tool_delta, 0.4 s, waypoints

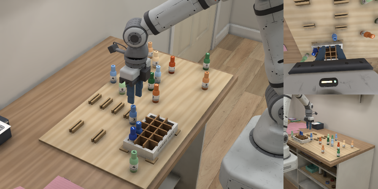R 1 754 1060, 0 100 0, 51 0 86, 36. Camera 894, 2 58 82, 100 -3 0

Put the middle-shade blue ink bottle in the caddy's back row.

R515518533499500500500
